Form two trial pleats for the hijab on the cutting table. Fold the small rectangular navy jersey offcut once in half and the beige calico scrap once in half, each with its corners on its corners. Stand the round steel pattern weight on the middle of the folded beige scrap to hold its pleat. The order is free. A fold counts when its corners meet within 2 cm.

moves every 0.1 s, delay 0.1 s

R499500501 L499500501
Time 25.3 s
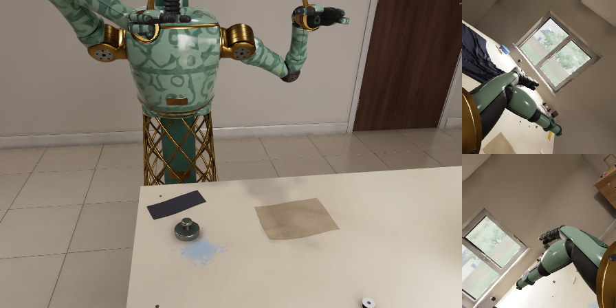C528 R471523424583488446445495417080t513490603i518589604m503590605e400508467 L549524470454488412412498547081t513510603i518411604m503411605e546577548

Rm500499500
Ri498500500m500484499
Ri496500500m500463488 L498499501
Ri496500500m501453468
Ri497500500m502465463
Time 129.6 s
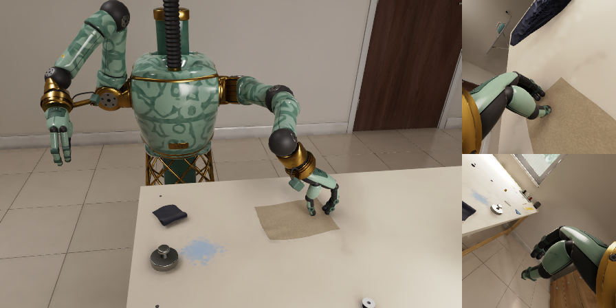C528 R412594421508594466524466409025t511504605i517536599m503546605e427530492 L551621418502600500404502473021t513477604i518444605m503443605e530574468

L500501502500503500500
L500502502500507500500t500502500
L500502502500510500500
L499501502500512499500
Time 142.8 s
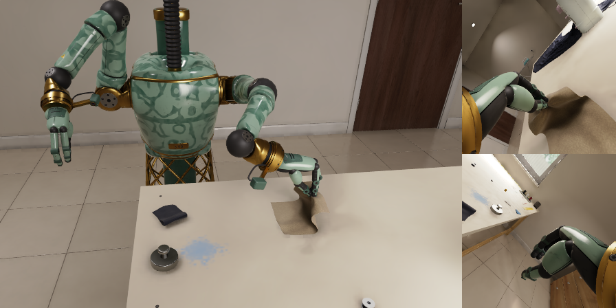C528 R412594421508594466524466409025t511504605i517536599m503546605e427530492 L545608417541591508410542486000t511466605i518460605m504461606e518569465

L492503501502500490500e481509494
L489506500502500487500e476514493
L488508500502500486500e475520493
L489510500502500485500e475527494
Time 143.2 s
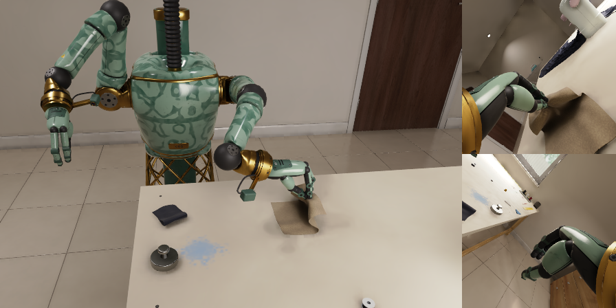C528 R412594421508594467524466409025t511504605i517536599m503546605e427530492 L541610417557581511420558488000t511466605i518460605m504461606e509574462

L490512500503500485500
L492513500502500488500
L495511502501501492500
L498506503501501496500
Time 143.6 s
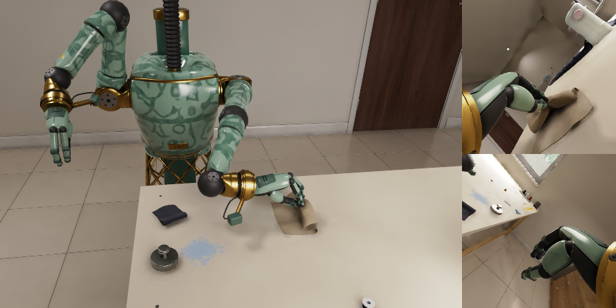C528 R412594420508594467524466409025t511504605i517536599m503546605e427530492 L538615416571569513432572490000t511466605i518460605m504461606e501587461

L500502503500500498500
hold
L501499504
L501499504
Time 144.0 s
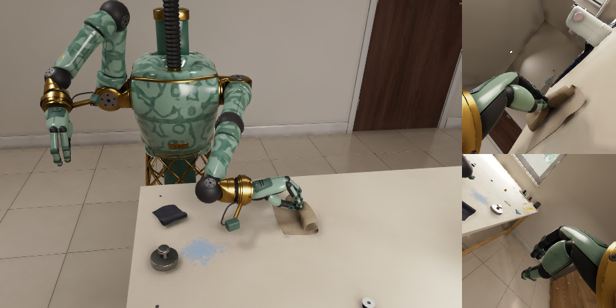C528 R412594421508594466524466409025t511504605i517536599m503546605e427530492 L538616415572568513433574490000t511466605i518460605m504461606e499590462

hold
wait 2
Lt500506499i499495501m500495500
hold
Lt500507500m500494500
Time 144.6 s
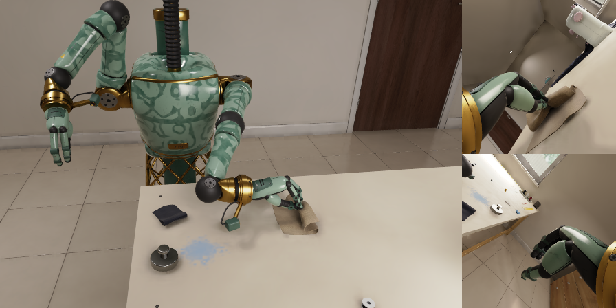C528 R412594421508594466524466409025t511504605i517536599m503546605e427530492 L538616416572568513433574490000t511467604i517459605m504458606e500589462

Lt498511500i500495501m500494500
Li500495501m500494500
Lt499506500i500495501m500494500
Li500495500m500495499
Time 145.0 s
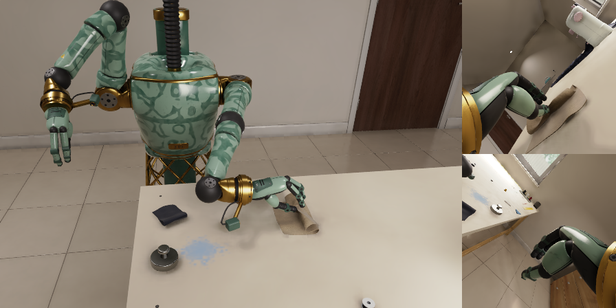C528 R412594421508594466524466409025t511504605i517536599m503546605e427530492 L538616416572568513433574490011t510476604i517453606m504452606e500589462

Li500495500m500495499
Li500495500m500495499
Li500495500m500493500
Li500495499m500493500
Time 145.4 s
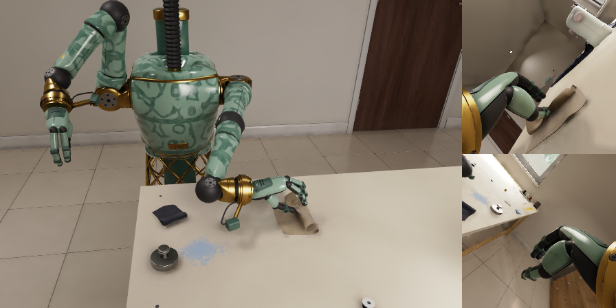C528 R412594421508594466524466409025t511504605i517536599m503546605e427530492 L538616416572568513433574490020t510479604i517447606m504445605e500589462

Li500495500m500492501
Li500494500m500492501
Li501492500m500492500
L500497504499500503500t503509500i501493499m500497499
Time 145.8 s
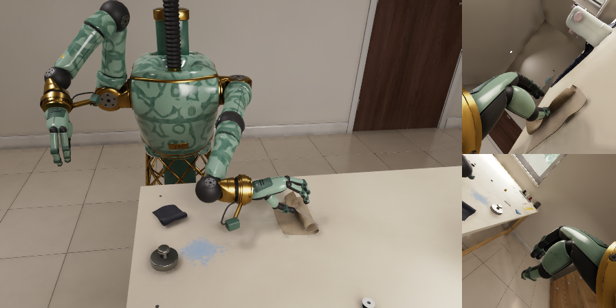C528 R412594421508594466524466409025t511504605i517536599m503546605e427530492 L538616416572568513433574490029t510479604i517440606m504435606e500589462

L500493504499500508500t503516500i501487499m500492499
L499490504498500512500i500490500m500493500
L498489505497500515500
L498489507497500517500t500504500e514469504
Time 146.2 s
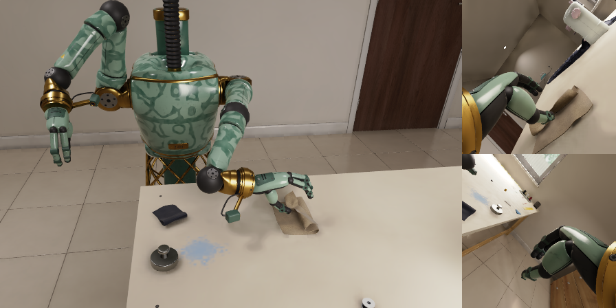C528 R412594420508594466524466409025t511504605i517536599m503546605e427530492 L537614416565575512426566489051t513491604i518429605m504428605e503581461

L498491510498500517500e513469506
L498493512498500517500e514471509
L499494513497500517500e517475510
L499496515497499516500e520479512
